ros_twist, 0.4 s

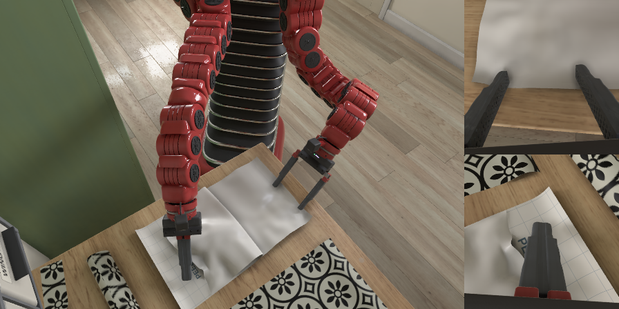R 860 13 836, 69 19 -69, 26 -96 0, 0. L 603 223 815, 58 -44 -68, -60 -80 0, 80. Camera 1039 149 1595, -56 -11 -82, -19 98 0

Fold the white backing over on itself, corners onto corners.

right_twist: {linear: {x: -0.015, y: 0.106, z: -0.015}, angular: {x: 0.01, y: -0.07, z: 0.03}}
right_gripper: {position: 0.000}
left_twist: {linear: {x: 0.000, y: 0.000, z: 0.000}, angular: {x: 0.00, y: 0.00, z: 0.00}}
left_gripper: {position: 0.080}
